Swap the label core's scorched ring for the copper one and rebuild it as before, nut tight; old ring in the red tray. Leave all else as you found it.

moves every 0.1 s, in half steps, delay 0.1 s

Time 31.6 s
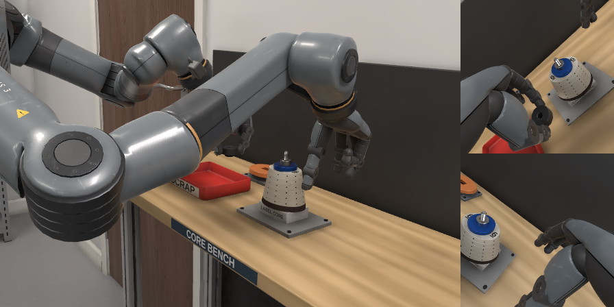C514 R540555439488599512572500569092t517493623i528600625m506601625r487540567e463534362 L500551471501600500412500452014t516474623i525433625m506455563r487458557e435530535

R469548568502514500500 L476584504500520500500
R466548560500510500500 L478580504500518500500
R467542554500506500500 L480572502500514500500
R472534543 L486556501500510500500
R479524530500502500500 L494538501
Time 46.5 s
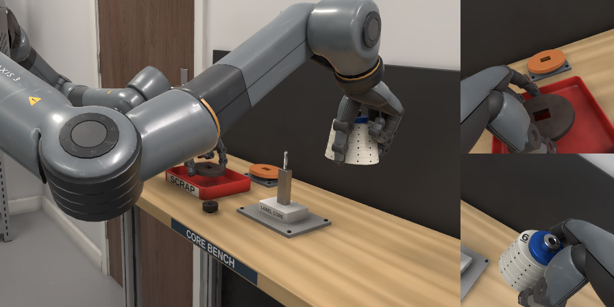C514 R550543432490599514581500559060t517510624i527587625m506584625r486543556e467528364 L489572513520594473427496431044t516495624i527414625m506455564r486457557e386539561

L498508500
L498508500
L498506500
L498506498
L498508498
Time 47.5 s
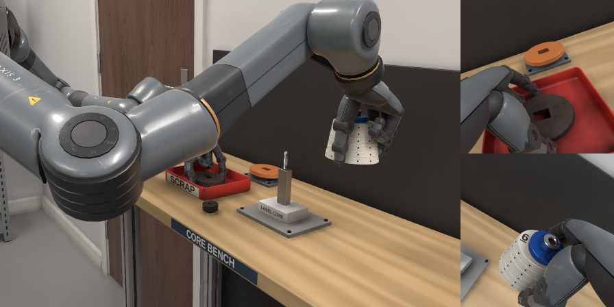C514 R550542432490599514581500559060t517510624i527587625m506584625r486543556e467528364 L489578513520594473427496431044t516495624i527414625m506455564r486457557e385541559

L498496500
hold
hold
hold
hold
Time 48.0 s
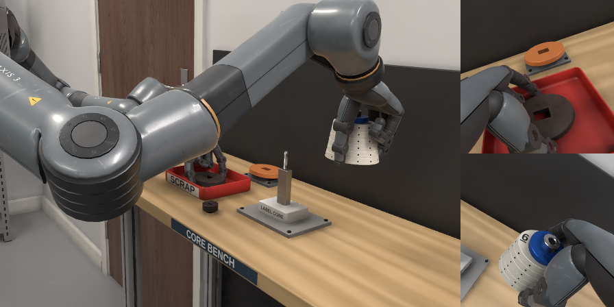C514 R550543432490599514581500559060t517510624i527587625m506584625r486543556e467528364 L489578513520594473427496431044t517494624i527413625m506455564r486457557e385541559

hold
L500500500t503483499i498518499
Lt501496500i500504500
Lt500501500i500499500
Lt500501500i500498500
Lt500502500i500497500
Lt500502500i500497500
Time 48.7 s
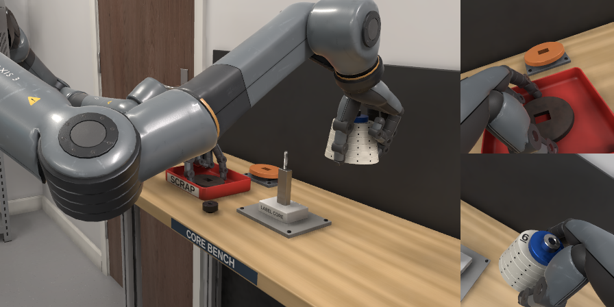C514 R550542432490599514581500559060t517510624i527587625m506584625r486543556e467528364 L489578513521594473427496431047t517497624i527411625m506455564r486457557e385541559

Lt500505500i501494500m500501503r500501502
Lt500505500m500501506r500501505
Lm500501507r500501505
Lm500500506r500501506
L498494500m500500505r500501505
L498480500r500501504
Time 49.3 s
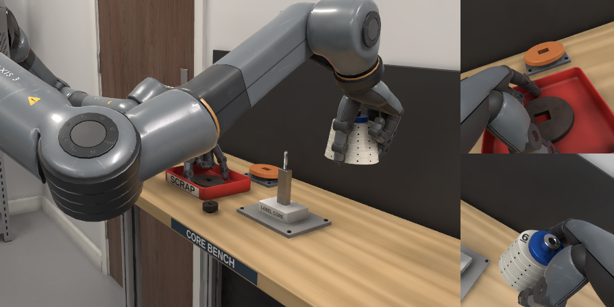C514 R550542432490599514581500559060t517510624i527587625m506584625r486543556e467528364 L489578513520594473427496431054t517502624i528405625m506456571r487459563e385541559

L500466500m500500502
L502450500
L513446505
L540460516
L569478527e552488497
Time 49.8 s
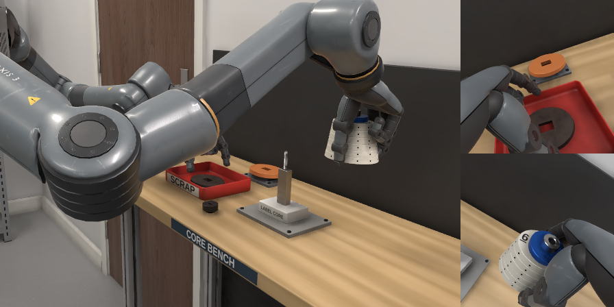C514 R550542432490599514581500559060t517510624i527587625m506584625r486543556e467528364 L490568513521594473427496431055t517502624i528405625m506456575r487460566e388539560

L586492533e559488492
L592498535500498500500e561492486
L590500533e560492482
L582502532
Rt504534493m499484496 L567514527
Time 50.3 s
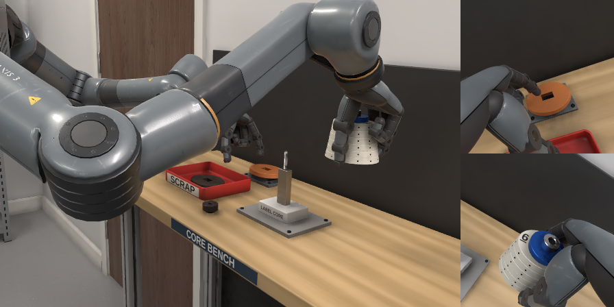C514 R550542432490599514581500559060t517510624i527587625m506584625r486543556e467528364 L509565521520594472428495431055t517502624i528405625m506456575r487460566e403536558

L548526519
L523530510
L506526503
hold
hold
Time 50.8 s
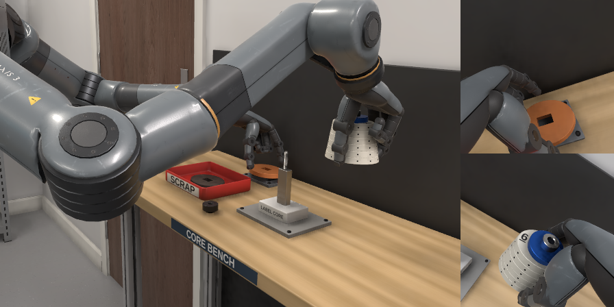C514 R550543432490599514581500559059t517510624i527587625m506584625r486543556e467528364 L523571526520594472428495431055t517502624i528405625m506456575r487460566e410537554

L498500500
hold
hold
L498508498500498500500
L498516498
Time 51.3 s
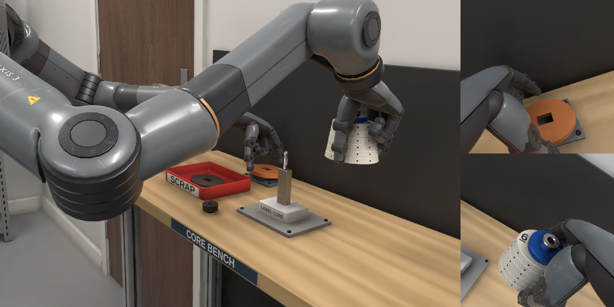C514 R550542432490599514581500559059t517510624i527587625m506584625r486543556e467528364 L523572526521594472428495431055t517502624i528405625m506456575r487460566e410537554

L498520498500498500500
L498516498500498500500
L498510498
hold
hold
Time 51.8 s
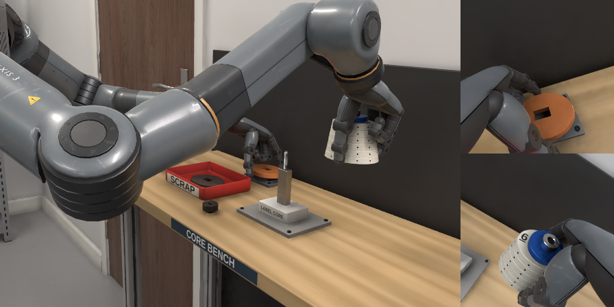C514 R550542432490599514581500559059t517510624i527587625m506584625r486543556e467528364 L523576526521594473429495429055t517502624i528405625m506456575r487460566e409539553

hold
hold
hold
L500498502
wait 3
Lt500495500i499505500
Lt500489500i499510500
Lt500489500i499511500
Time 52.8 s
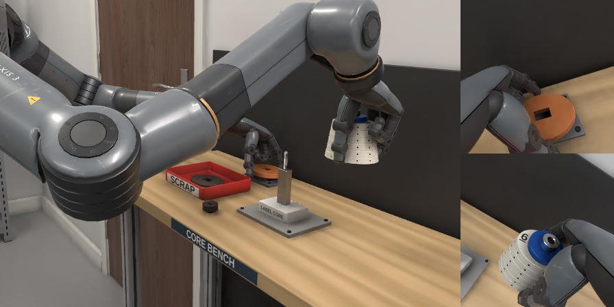C514 R550542432490599514581500559059t517510624i527587625m506584625r486543556e467528364 L523576526521594473429495429053t517501624i528407625m506456575r487460566e409539553

Lt500489500i500499500
Lt501496500i500505500
Lt501486500i499516500m500500497r500500498
Lt502478499i498527498r500500497
Lt502475498i498528497m500500497r500500497
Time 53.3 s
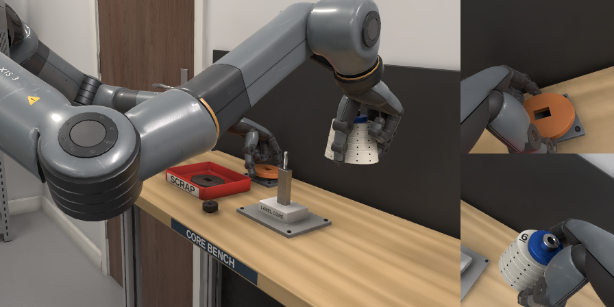C514 R550542432490599514581500559059t517510624i527587625m506584625r486543556e467528364 L523576526521594473429495429043t516493624i527411625m506456574r487460566e409539553

Lt503473497m500500497r500500497
Lm500500497r500500497
L498494500m500500497r500500497
L498486500m500500497r500500497
L500470498
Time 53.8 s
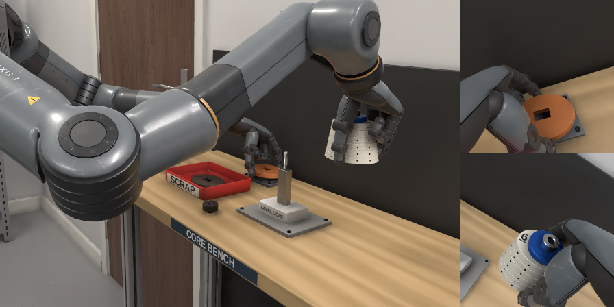C514 R550542432490599514581500559059t517510624i527587625m506584625r486543556e467528364 L523575526521594473429495429042t515493624i527412625m506456569r487460561e409539553

L501448494t505474497i498527496m500500497r500499498
L500436476e519480504
L502434445e531484493
L504438423t506474498m500499498r500499499e542490480
L505440413e547492471
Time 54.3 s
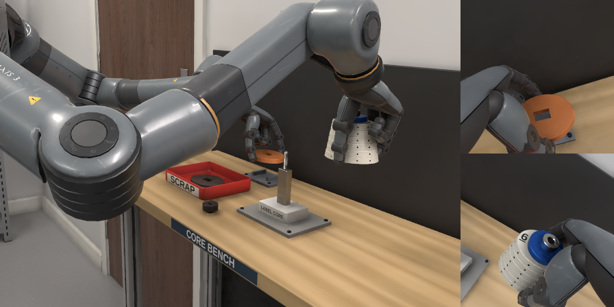C514 R550542432490599514581500559059t517510624i527587625m506584625r486543556e467528364 L523564521521594473429495429042t514493624i527413625m506456565r487459558e413535553

L505440411502502500500e551490467
L503442411i498526497r500499499e553486464
Rt502534493i499483499 L503442411e552484461
L503446411498502500500e552484455
L505454407e551484449
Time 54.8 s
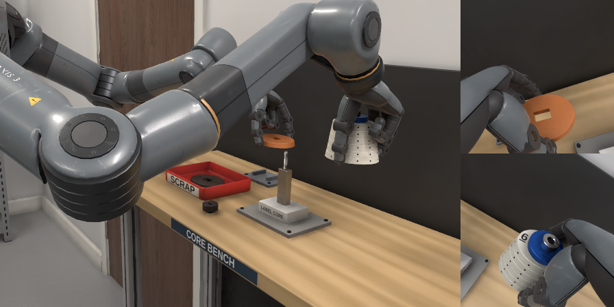C514 R550542432490599514581500559059t517510624i527587625m506584625r486543556e467528364 L525549497521594473429496430043t515494624i527413625m506455563r486457557e427532543

L504468403e549486445
L504482405e542488443
L504492417500500498500e533492448
L502500438e522496460
L498504462
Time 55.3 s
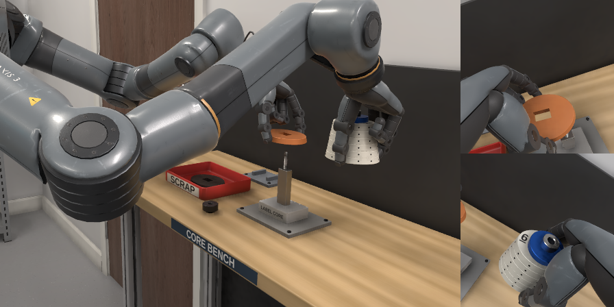C514 R550543432490599514581500559060t516510624i527587625m506584625r486543556e467528364 L527543472520594473428495431043t515494624i527413625m506455563r486457557e439529529

L498502480
hold
L498498500t506473497
hold
hold
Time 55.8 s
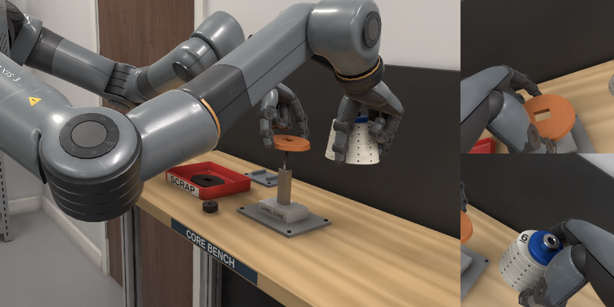C514 R550543432490599514581500559060t516510624i527587625m506584625r486543556e467528364 L527544466521594472428495430043t516494624i527413625m506455563r486457556e440529525

hold
L496506498
L496518498500498500500
L496530500
Rt504534493i499483499m499484497 L496532500
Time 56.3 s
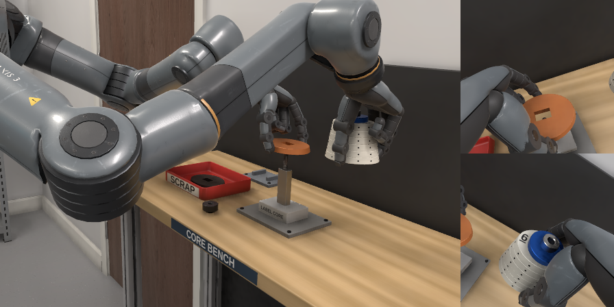C514 R550543432490599514581500559060t516510624i527587625m506584625r486543556e467528364 L527546466521594473429495430043t517494624i527413625m506455563r486457556e440530525

L498530500
L498520500
L496510500
hold
L498496500
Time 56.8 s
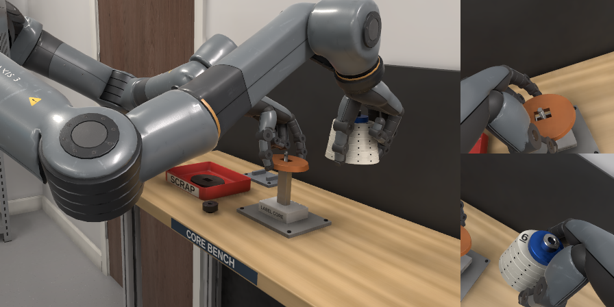C514 R550543432490599514581500559059t517510624i527587625m506584625r486543556e467528364 L527554466521594473429495430043t517494624i527413625m506455563r486457556e438533525

hold
hold
L498500500
L498504500t503473497
L498506500
L498506500
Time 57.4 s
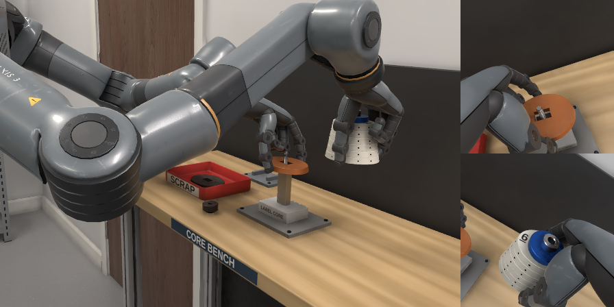C514 R550543432490599514581500559059t517510624i527587625m506584625r486543556e467528364 L527555466521594473429495430043t516494624i527413625m506455563r486457556e438534525

L496508500
L496508500
L498508500
L498508500e500498502
L498508500e500498504
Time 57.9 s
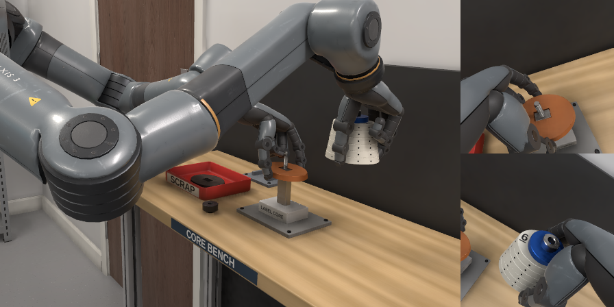C514 R550543432490599514581500559059t517510624i527587625m506584625r486543556e467528364 L527558466521594473429495430043t516493624i527413625m506455563r486457556e437535525

L498506500e498500502
L498506500
Rt505534493m499484497 L498506500
L498508500
L498508500
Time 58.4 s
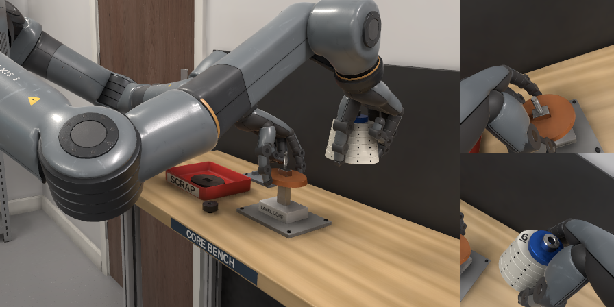C514 R550542432490599514581500559060t518510624i527587625m506584625r486543556e467528364 L527561466521594473429495430043t515494624i527413625m506455563r486457556e437535525

L496508500t506473497
L496506500
L498506500
L498506500
L498506500
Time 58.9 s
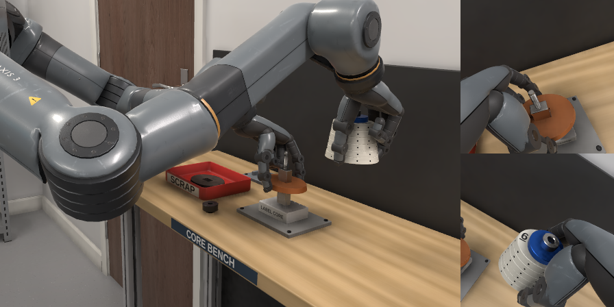C514 R550543432490599514581500559060t518510624i527587625m506584625r486543556e467528364 L527564466521594473429495430043t517494624i527413625m506455563r486457556e436536525

L498506500
L498508500
L498508500
Rt502534493i499482498m499484497 L498506500
L498506500
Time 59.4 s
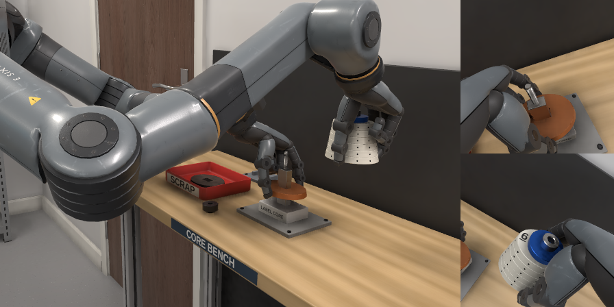C514 R550542432490599514581500559060t518510624i527587625m506584625r486543556e467528364 L527567466521594473429495430043t517494624i527413625m506455563r486457556e435538525

L498508500
L498508500
L498508500
L498506500
L498506500
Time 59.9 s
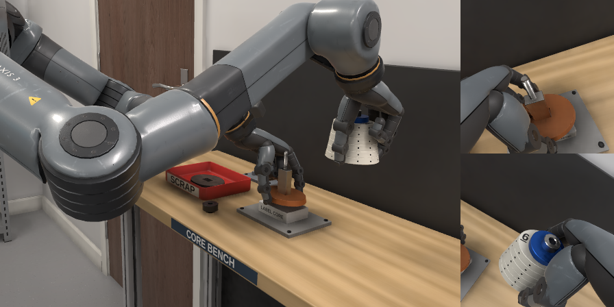C514 R550543432490599514581500559059t517510624i527587625m506584625r486543556e467528364 L527570466521594473429495430043t517494624i527413625m506455563r486457556e434539525

L498506500
L498508500
L498508500
L498506500
L498506500
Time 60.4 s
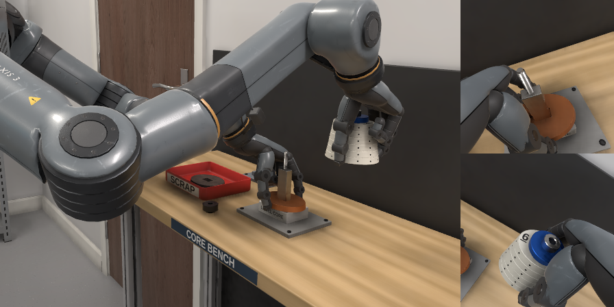C514 R550542432490599514581500559059t517510624i527587625m506584625r486543556e467528364 L527573466521594473429495430043t517494624i527413625m506455563r486457556e434540525

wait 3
L500498500500500500500
hold
Lt503473497
hold
L498496500
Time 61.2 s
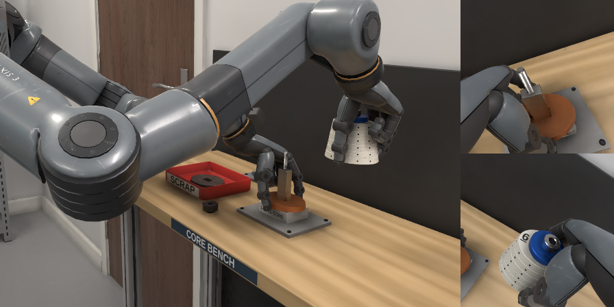C514 R550542432490599514581500559059t517510624i527587625m506584625r486543556e467528364 L527573466521594473429495430043t517494624i527413625m506455563r486457556e434540525

hold
hold
hold
L498496500
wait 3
R496496502 Lt504479498i498522498
R494496505 L498498500t501492500i499508500
R493498507 Lt500501500i500499500
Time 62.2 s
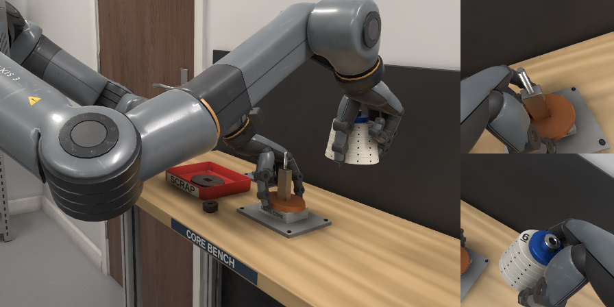C514 R550542432490599514581500559059t517510624i527587625m506584625r486543556e467528364 L527573466521594473429495430043t516493624i527413625m506455563r486457556e434540525

R493498507 Lt500501500i500499500
R493496509 Lt500501500i500499500
R493496507 Lt500502500i500498500
R493496507 Lt500505500i500495500m500500501r500500501
R495498507 L498500502t501506500i501495500m500501505r500501505
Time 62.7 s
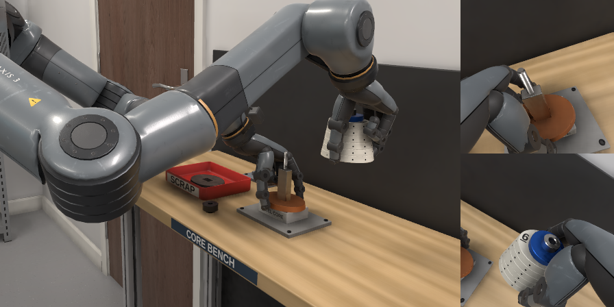C514 R548542434490599514581500559059t517510624i527587625m506584625r486543556e467529364 L527573466521594473429496430047t516496624i528410625m506455563r486457556e434540525

R495498507 L491496511m500500506
R491496511 L480490522m500500506r500501505
R473496535 L468478537m500500506r500501505
R454498561 L459468548502502502500m500501505r500501504
R440500579500500502500 L447466548506508503500r500501503
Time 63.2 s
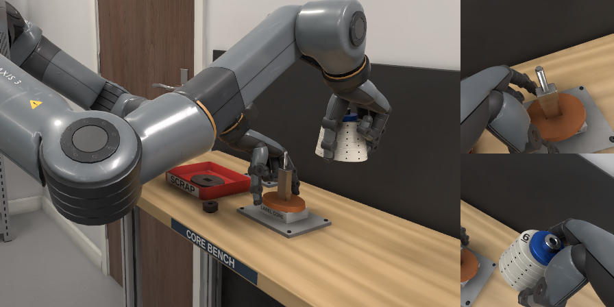C514 R546543438490599514581500559059t517510624i527587625m506584625r486543556e466530365 L523570471521594473429496430055t516502624i528405625m506456571r487459563e431541529

R436500583 L437470537513516505500e471490551
R441500576 L439484514517522508500e480486540
R450500565502500500500 L447498493519526510500e490488525
R464502546 L452508483519528510500e497490514
R479504526502498502500 L454510481519528510500
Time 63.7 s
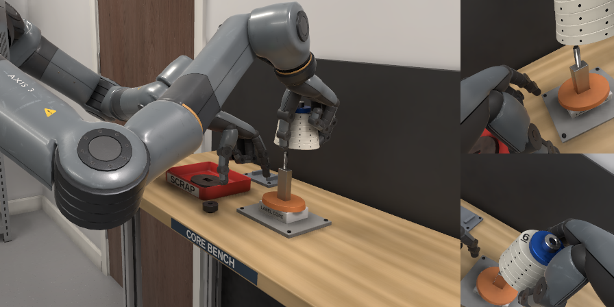C514 R530543458490598514581500559059t517510624i527587625m506584625r486543556e467534371 L508565478513597481419499441055t516502624i528405625m506457574r487460566e424539540

R491502513 L452508481519528508500
R496500504 L454508481519528508500
L458514484517526508500
L467520487513520507500
L479526492507512505500
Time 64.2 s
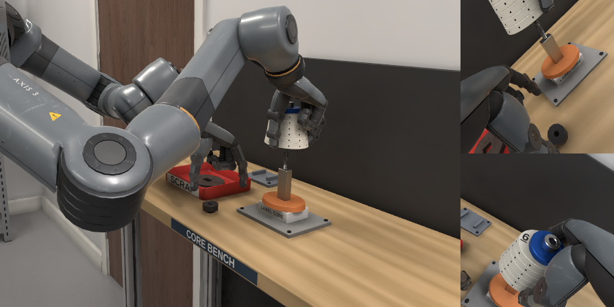C514 R528544462489598515580500559059t517510624i527587625m506584625r486543556e467535373 L496568473502600496407501464055t516502624i528405625m506457574r487460566e424537543

L490528497
L496518498502502500500
hold
L500498500500500500500
hold
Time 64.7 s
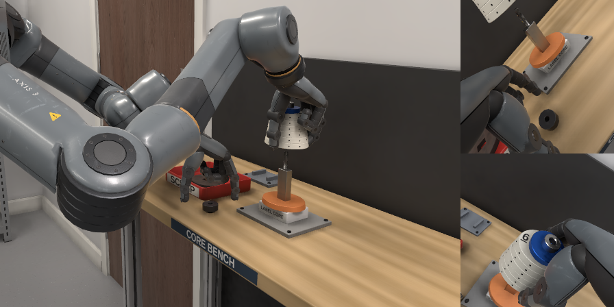C514 R528544462489598515580500559059t517510624i527587625m506584625r486543556e467535373 L493573472500600500405500470055t516502624i528405625m506457574r487460566e423538543

R500500500500502500500 Lt501497500i500502500
R500510500 Lt500495500i499504500
R498522498498502498500 Li500504500
R498530498 Lt500497500i500504500
R500532500 Lt500494500i499506500
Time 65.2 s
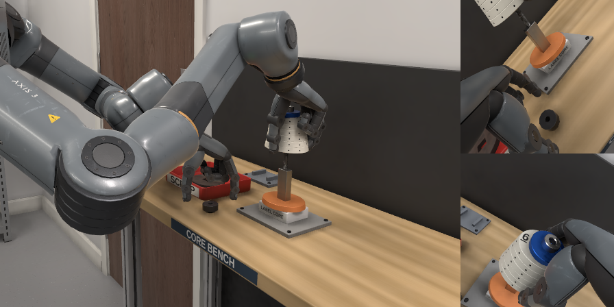C514 R528547462489598514581500558059t517510624i527587625m506584625r486543556e466536372 L493573472500600500405500469048t517498624i528409625m506457574r487460566e423538543

R500530500 Lt500499500i500501500
R500524500 Lt500493500i499506500
R498514500 Lt500502500i500499500
Li500498500
hold
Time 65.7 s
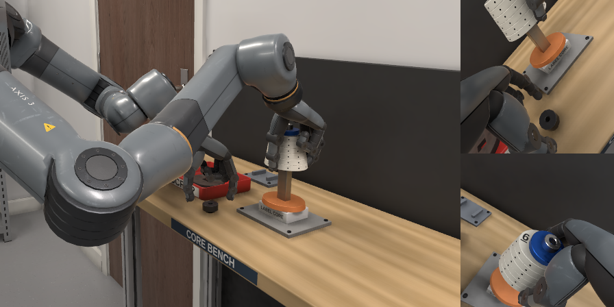C514 R528554462490598514581500558059t517510624i527587625m506584625r486543556e464539372 L493573472500600500405500469040t517492624i527415625m506457574r487460566e423538543

hold
hold
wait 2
R500494500
hold
hold
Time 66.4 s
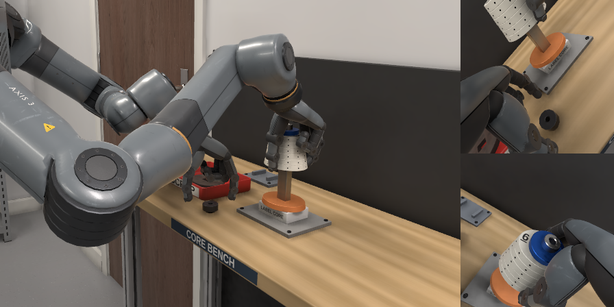C514 R528554462490598514581500558059t517510624i527587625m506584625r486543556e464539372 L493573472500600500405500469045t517496624i527411625m506457574r487460566e423538543

hold
R498500498
R498504498
R500508500
R500510500
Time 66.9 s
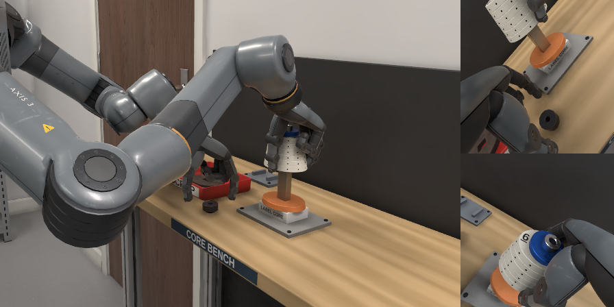C514 R528555461490598514581500558059t517510624i527587625m506584625r486543556e463539371 L493573472500600500405500469045t517496624i527411625m506457574r487460566e423538543

R500508500
R498508500
R498508500
R498510500
R500510500
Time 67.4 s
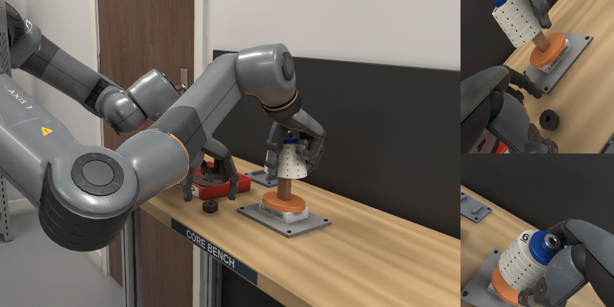C514 R528558462490598514581500558059t517510624i527587625m506584625r486543556e463540371 L493573472500600500405500469045t517496624i527411625m506457574r487460566e423538543

R500508500
R498508500
R498508498
R500508498
R500508498
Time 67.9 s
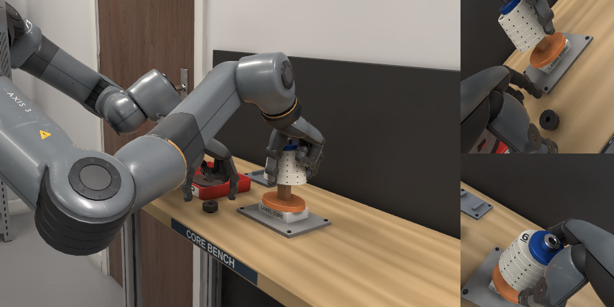C514 R528561462490598514581500558059t517510624i527587625m506584625r486543556e462541371 L493573472500600500405500469045t517496624i527411625m506457574r487460566e423538543

R498508500
R500508500
R500510500
R500508498
R498508498
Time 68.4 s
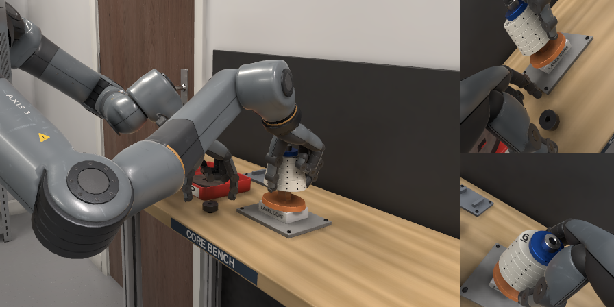C514 R528564462490598514581500558059t517510624i527587625m506584625r486543556e461542371 L493573472500600500405500469045t517496624i527411625m506457574r487460566e423538543

R500508500
R500508500
R500508500
R498508498
R498508498
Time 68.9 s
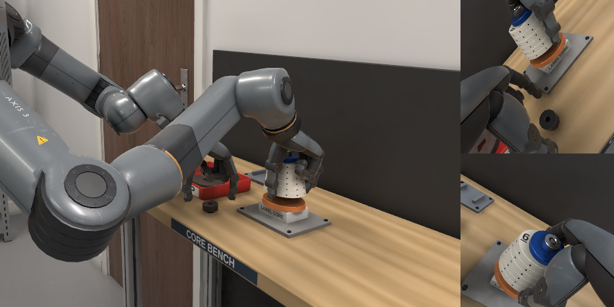C514 R528567462490598514581500558059t517510624i527587625m506584625r486543556e460543371 L493573472500600500405500469045t517496624i527411625m506457574r487460566e423538543

R500508500
R500510500
R500508498
R498508498
R500508498
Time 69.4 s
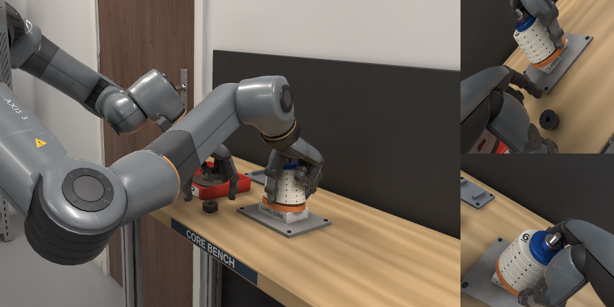C514 R528570462490598514581500558059t517510624i527587625m506584625r486543556e459544371 L493573472500600500405500469045t517496624i527411625m506457574r487460566e423538543

R500510500
R500506500
hold
hold
R500498500
hold
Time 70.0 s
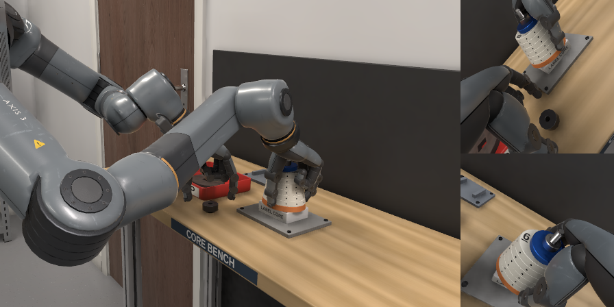C514 R528571462490598514581500558059t517510624i527587625m506584625r486543556e459545371 L493573472500600500405500469045t517496624i527411625m506457574r487460566e423538543

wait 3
R500498500
hold
hold
Rt503532494i500483499m499484497 L500502498t500501500
R500500500t501516499i500492500m500492499 L500510498t500495500i499505500
Rt500499500i500501500m500500501 L498520500t500490500i499510500
Rm500501500 L498524500t500490500i499511500
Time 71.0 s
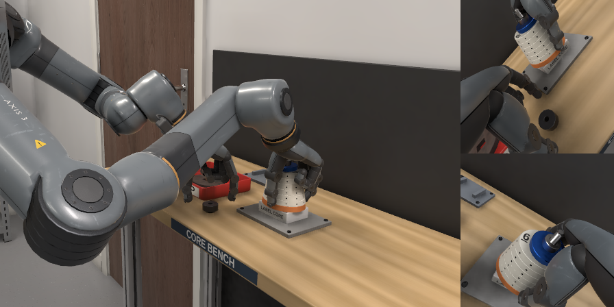C514 R528571462490598514581500558060t517510624i527587625m506584625r486543556e459545371 L493574472500600500405500469044t517495624i527413625m506457574r487460566e423538542

Rt500499500i500502500m500502500 L500520500t500491500i499511500
Rt500499500i500502500m500502500 L500512500t500492500i499512500
Rt500498500i500503500m500503500 Lt500493500i499513500
Rt500491499i501508500m500508499r500498504 Lt500492500i499513500
R500498498t500487499i501512500m500513499r500499505 Lt500490500i499507500
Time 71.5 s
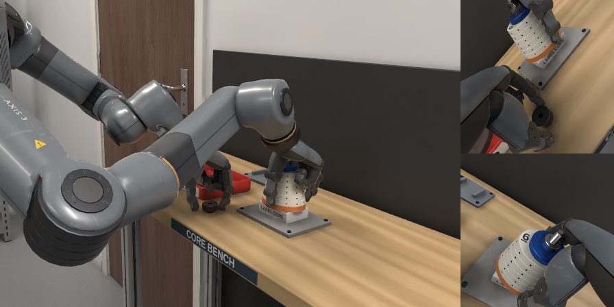C514 R528571462490598514581500558067t517506624i528591625m506588625r486543556e459545371 L493578472500600500405500469020t517481624i525432625m506457574r487460566e422540542

R507494487t500487499i501511499m500513499r500499505 Lt500498499i499505498
R515488474m500507500r500499506 Lt501492498i499511496m500500498r500500499
R526476461t500497500i500500501r500499505 Lt502485496i498518493m500500497r500500497
R535462450i500498501r500499504 L500498500t503481495i499518493m500500497
R538454442r500500502 L500484500t503480495i498519493m500500497r500500497
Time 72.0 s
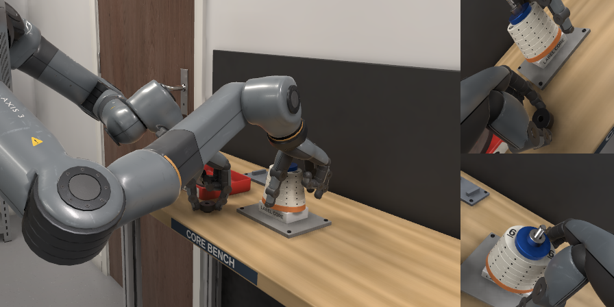C514 R531568457490598514581500558096t517491623i529604624m506602624r487540565e459543369 L493578472500600500405500469015t516479624i525437625m506456573r487460565e422540542

R538452436 L502464500500498500500m500500497r500500497
R537450432 L512440497500494500500m500500497r500500497
R539448428 L522422496500488500500m500500497r500500497e538476482
R538448422 L529410493500484500500e548468473
R536448420 L538404494502482500500m500500497r500499497e553466464
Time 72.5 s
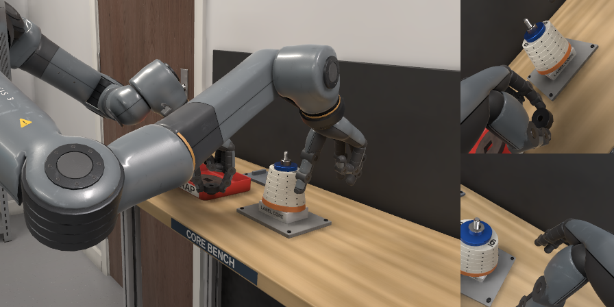C514 R541556439490598514581500558094t517491623i529602625m506602624r487540567e462535362 L495566472500600500406500465014t515478623i525437625m506456568r487460560e426537540

R533452428500498498500 L547410491502480500500e556464454
R528458439 L559422488500478500500e555460448
R519470454 L573444485500478500500t505481496m500499498r500499499e553458444
R513480471 L583464484500480500500
R509490485 L583484484500482500500
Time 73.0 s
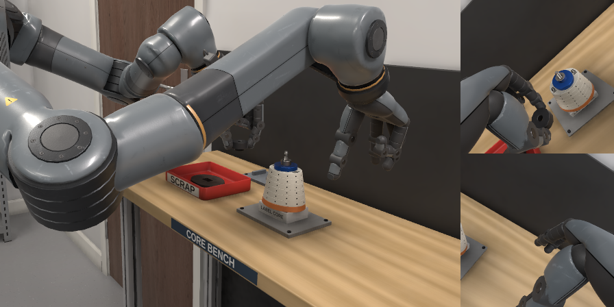C514 R549544422490598514581500559094t517491623i529602625m506602624r487540567e463528357 L509545469500600500415500448015t515478623i525437625m506456564r487459557e440526528

L577496486500486498500
L559502490502490498500
L540502494502492498500
L518502498500496498500
hold
